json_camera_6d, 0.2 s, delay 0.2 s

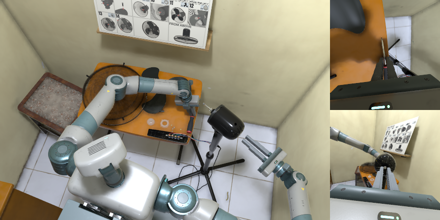R 361 133 1334, -69 -63 36, 73 -63 28, 13. L 160 20 1746, 27 51 82, 94 5 -35, 12. Base. Camera 2259, -3 -44 -90
{"right": {"position": [0.361, 0.133, 1.334], "rotation": [-0.052, -0.452, -0.890, 0.726, -0.630, 0.278], "gripper": 0.013}, "left": {"position": [0.160, 0.020, 1.746], "rotation": [0.220, -0.861, 0.458, 0.936, 0.055, -0.348], "gripper": 0.012}, "base": [0.000, 0.000, 0.000]}

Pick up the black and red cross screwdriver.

{"right": {"position": [0.361, 0.133, 1.334], "rotation": [-0.052, -0.452, -0.890, 0.726, -0.630, 0.278], "gripper": 0.013}, "left": {"position": [0.161, 0.011, 1.738], "rotation": [0.220, -0.861, 0.459, 0.936, 0.055, -0.346], "gripper": 0.000}, "base": [0.000, 0.000, 0.000]}
